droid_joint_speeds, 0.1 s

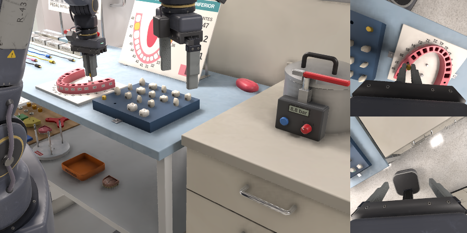R joints -27 20 -10 93 -16 74 30, 443 -139 253, 0 1 -100, -12 -99 -1, 110. L joints 0 42 -47 81 16 55 169, 480 461 77, 0 0 -100, -52 85 0, 12. Torso joints 515. Base. Camera 35 -781 511, 48 77 -42, 85 -53 -1

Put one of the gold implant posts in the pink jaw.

[0.00, 0.00, 0.00, 0.00, 0.00, -0.01, 0.00, 0.00, -0.03, 0.08, -0.06, 0.00, 0.10, -0.03, -0.04, 1.00, 0.002, 0.000, 0.000, 0.00]
